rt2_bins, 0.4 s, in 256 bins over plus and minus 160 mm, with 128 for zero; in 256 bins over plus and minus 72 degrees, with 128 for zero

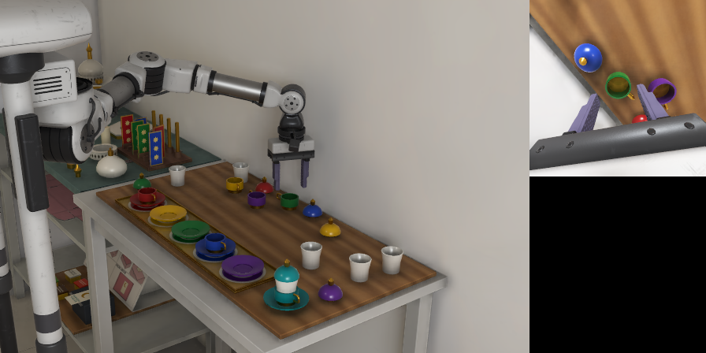R 827 -2 839, 0 0 -100, -94 34 0, 62. Base. Camera -272 -1380 1555, 55 75 -37, 81 -59 1

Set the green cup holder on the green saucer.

0 127 127 102 128 128 128 112 128 128 128
